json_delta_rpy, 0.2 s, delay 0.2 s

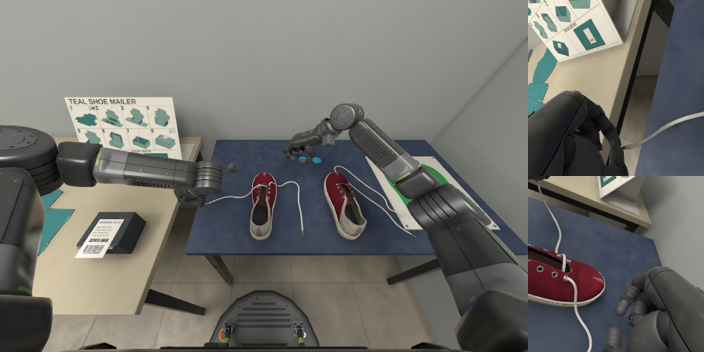R 557 -120 152, -7 3 -100, 47 88 -1, 6, tips 17 32 106, 18 62 108, 6 43 74, -10 40 66, -21 39 59. L 429 234 77, -16 15 -98, -67 -74 0, 0, tips 17 -39 107, 19 -51 109, 7 -44 65, -10 -43 57, -22 -41 52. Base. Head 0 46. Camera 101 0 602, 66 0 -76, 0 -100 0

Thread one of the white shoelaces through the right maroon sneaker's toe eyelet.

{"right": {"position": {"x": 0.3, "y": -0.8, "z": -0.3}}, "left": {"position": {"x": -14.8, "y": -9.4, "z": -20.0}, "rotation": {"roll": -3.1, "pitch": -4.4, "yaw": 4.2}}}
